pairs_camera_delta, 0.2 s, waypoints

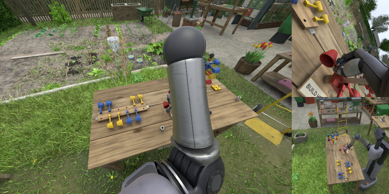R 171 41 671, 18 55 82, -33 -75 57, 1, tips 13 32 104, 20 46 105, 5 45 106, -8 37 47. Base. Head -33 50. Camera 646, 0 -64 -77

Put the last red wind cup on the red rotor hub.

position x=+0 y=+2 z=+2 rotation rx=+0.0 ry=+0.1 rz=-0.2 grip=-1 thumb thumb_x=+0 thumb_y=-1 thumb_z=+0 index index_x=+0 index_y=+1 index_z=+0 middle middle_x=+0 middle_y=+1 middle_z=+0 ring ring_x=+0 ring_y=+0 ring_z=+0 | base forward=+0 left=+0 turn_left=+0.0 | head pan=+0.1 tilt=+0.0
